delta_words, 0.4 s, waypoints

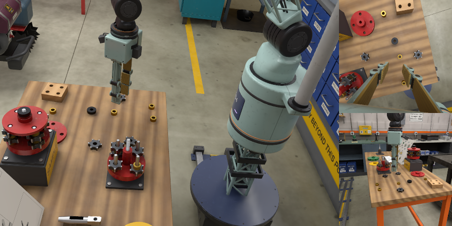R -74 797 1067, 0 100 -2, 38 2 93, 54. Camera 924, 8 63 77, 99 -13 0

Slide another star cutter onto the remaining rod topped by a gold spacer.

R left 8 down 66 away 122 tipaway 1 ccw 3
